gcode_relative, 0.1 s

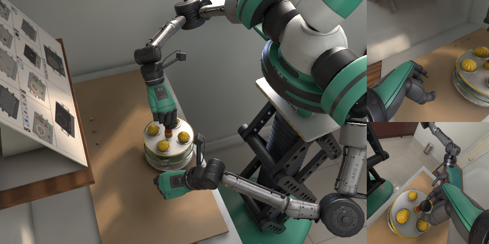R 395 -134 192, 0 -1 -100, 3 100 -1, 22, tips 14 21 124, 16 73 125, 7 43 72, -9 40 61, -22 40 55. L 469 29 112, -13 -40 -91, -95 31 0, 28, tips 15 -17 124, 15 -76 125, 6 -44 74, -10 -40 66, -21 -39 59. Base. Camera 718 609 1152, -29 -57 -77, -89 45 0

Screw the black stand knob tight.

T1 G91 G1 X0.0 Y0.0 Z0.0 A-0.4 B-0.2 C11.8 S22.6
T1 M100 (little) -0.1 0.0 1.1
T2 G91 G1 X0.0 Y0.0 Z0.0 A0.0 B0.0 C0.0 S27.3
